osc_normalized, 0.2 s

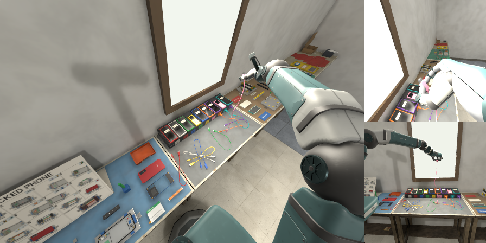R 610 503 480, 5 70 -71, 100 -5 2, 6, tips 19 30 107, 19 56 107, 6 45 62. Base. Head 52 50. Camera -13 234 825, 40 51 -77, 79 -62 0

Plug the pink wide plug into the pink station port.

[0.202, -0.050, -0.011, 0.001, -0.002, -0.058, 1.00, 0.000, 0.000, 0.000, 0.000, 0.000, 0.000, 0.000, 0.000, 0.000, 0.000, 0.000, 0.000, 0.000, 0.000]
